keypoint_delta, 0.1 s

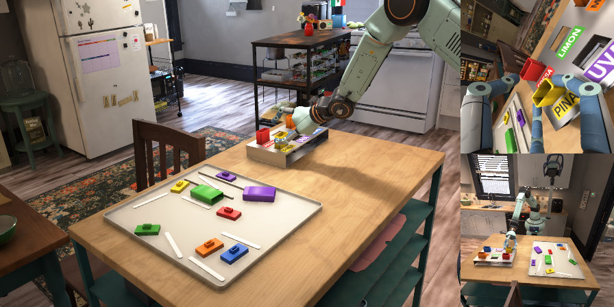R 137 471 1226, -65 53 55, 40 85 -35, 60, tips 0 -41 147, 32 17 146, -31 18 146. Base. Camera 574, -3 40 92, 100 6 0

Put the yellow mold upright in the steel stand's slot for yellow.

R500502500502504499498496501t500497500i493507498m507505498 B500500500
